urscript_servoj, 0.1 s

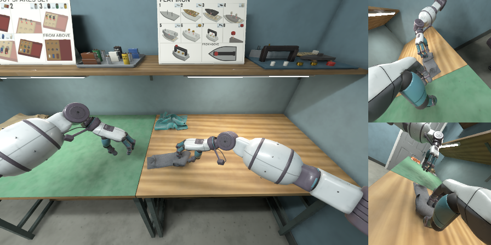R joints 75 43 -65 101 91 -37 -37, 699 -7 810, 12 35 -93, 28 89 37, 38, tips 22 31 153, 30 88 154, 5 89 154. L joints 70 58 -42 97 99 -75 -56, 679 307 880, 1 -3 -100, -15 99 -3, 44, tips 21 -26 153, 30 -91 155, 6 -90 155. Torso joints 434. Base. Head 0 37. Camera 223 0 1403, 80 0 -60, 0 -100 0
servoj([1.3136, 0.7528, -1.1342, 1.7546, 1.5862, -0.6397, -0.6537]) # right
rq_move(174) # right
set_thumb([0.022, 0.031, 0.153]) # right
set_index([0.030, 0.088, 0.154]) # right
set_middle([0.005, 0.089, 0.154]) # right
servoj([1.2222, 1.0147, -0.7332, 1.7001, 1.7306, -1.3005, -0.9778]) # left
rq_move(160) # left
set_thumb([0.021, -0.026, 0.153]) # left
set_index([0.030, -0.091, 0.155]) # left
set_middle([0.006, -0.090, 0.155]) # left
set_torso([0.434])
set_base([0.000, 0.000, 0.0000])
set_head([0.0003, 0.6476])

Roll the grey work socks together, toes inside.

servoj([1.3074, 0.7445, -1.1336, 1.7499, 1.5846, -0.6309, -0.6600]) # right
rq_move(217) # right
set_thumb([0.023, 0.044, 0.150]) # right
set_index([0.030, 0.078, 0.152]) # right
set_middle([0.005, 0.083, 0.153]) # right
servoj([1.2222, 1.0156, -0.7327, 1.7016, 1.7309, -1.3002, -0.9771]) # left
rq_move(159) # left
set_thumb([0.022, -0.025, 0.153]) # left
